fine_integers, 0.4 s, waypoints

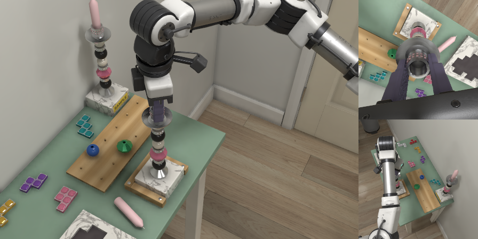R 743 201 268, 1 0 -100, -59 81 0, 29. Camera 447 782 977, 26 -61 -75, -92 -40 1
74281,20140,26822,-9654,29841,-7,2873

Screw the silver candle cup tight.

74287,20122,26866,-6747,30630,-13,1946
